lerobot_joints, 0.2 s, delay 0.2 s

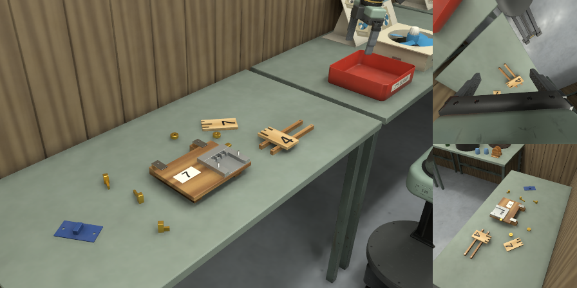R joints 63 -7 4 85 4 95 153, 238 -306 1114, 11 -7 -99, 53 85 0, 110. Torso joints 292. Base. Camera 1526 339 1641, -60 -58 -55, -70 72 0
{"j1.pos": 63.5, "j2.pos": -6.6, "j3.pos": 3.7, "j4.pos": 84.8, "j5.pos": 4.0, "j6.pos": 95.4, "j7.pos": 152.8, "grip.pos": 100, "t1.pos": 292.4, "forward.pos": 0.0, "left.pos": 0.0, "turn_left.pos": 0.0}

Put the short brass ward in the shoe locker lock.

{"j1.pos": 57.8, "j2.pos": -8.4, "j3.pos": 8.0, "j4.pos": 90.1, "j5.pos": 5.4, "j6.pos": 89.7, "j7.pos": 146.5, "grip.pos": 32, "t1.pos": 292.4, "forward.pos": 0.0, "left.pos": 0.0, "turn_left.pos": 0.0}
